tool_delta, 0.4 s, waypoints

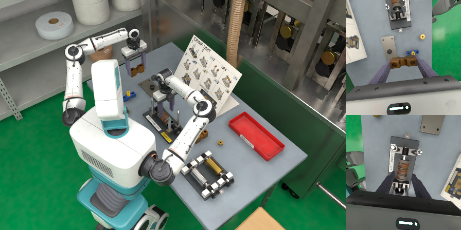R -30 1310 1107, 1 100 -1, 80 0 60, 60. L -196 1203 1320, 0 100 0, -80 0 -60, 84. Base. Camera 1422, 0 77 64, 100 0 0

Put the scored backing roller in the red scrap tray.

R507496562500501500500 L500500498500500500490 B500500500
